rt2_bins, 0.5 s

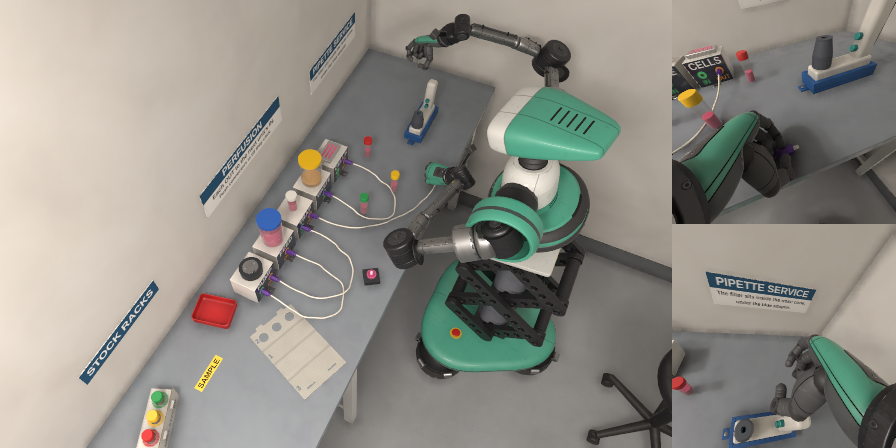R 549 -344 263, 15 34 -93, 91 -42 0, 16, tips 17 25 106, 17 69 107, 7 43 74, -10 40 66, -22 39 59. L 339 -136 7, 0 -46 -89, -100 1 0, 2, tips 18 -33 107, 18 -58 108, 7 -44 64, -9 -41 57, -21 -41 52. Base. Camera 38 1123 1594, 28 -48 -83, -88 -47 -3

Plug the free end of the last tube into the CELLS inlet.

0 128 128 128 128 128 128 212 128 128 128 128 128 128 128 128 128 128 128 128 128 128 128 148 142 179 128 141 175 255 128 127 127 128 128 128 128 127 128 127 126 127 128 127 127 128 128 128
